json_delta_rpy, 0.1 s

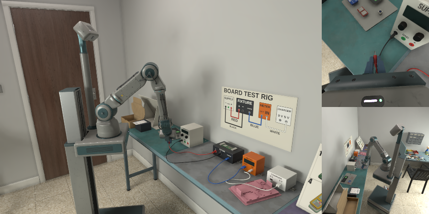R 464 96 62, 14 55 -82, 97 -26 0, 10. Base. Camera 332 -1324 701, 6 97 -26, 100 -7 -4

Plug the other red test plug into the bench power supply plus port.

{"arm": {"position": {"x": 5.9, "y": -1.8, "z": 0.2}, "rotation": {"roll": 0.0, "pitch": 0.1, "yaw": -3.9}, "grip": 0.00}}
